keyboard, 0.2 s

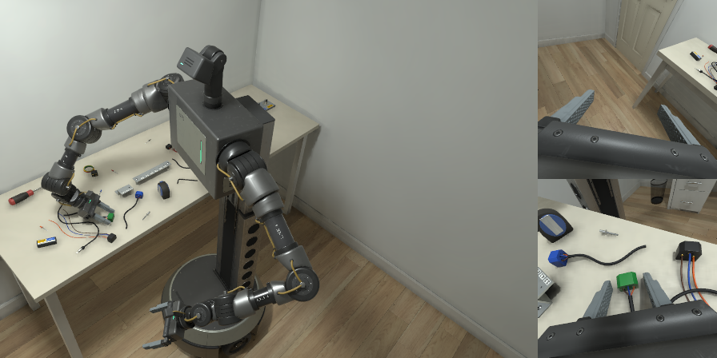R -522 1387 1192, 76 64 1, 2 0 -100, 54. L -227 1282 650, -83 55 0, -3 -3 100, 110. Base. Camera 1404, 8 67 74, 99 -12 0

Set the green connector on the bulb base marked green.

R> x40
